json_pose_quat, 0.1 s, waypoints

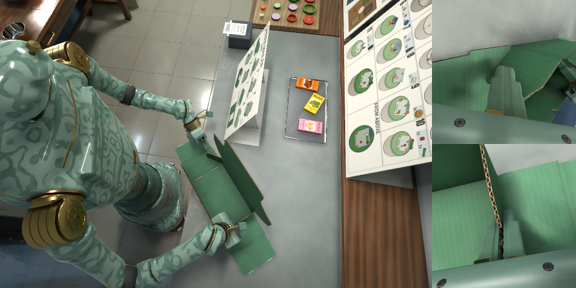R 496 -304 29, 54 18 -82, 33 -94 0, 2. L 436 -3 38, 35 -71 -62, 11 -62 77, 0. Base. Camera 438 -349 975, 3 37 -93, 98 -19 -4
{"right": {"position": [0.496, -0.304, 0.029], "rotation": [0.048, -0.941, -0.160, -0.293], "gripper": 0.002}, "left": {"position": [0.436, -0.003, 0.038], "rotation": [0.415, 0.891, 0.125, 0.136], "gripper": 0.000}, "base": [0.000, 0.000, 0.000]}

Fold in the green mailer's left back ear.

{"right": {"position": [0.496, -0.305, 0.020], "rotation": [0.045, -0.941, -0.156, -0.296], "gripper": 0.000}, "left": {"rotation": [0.418, 0.890, 0.125, 0.132]}}
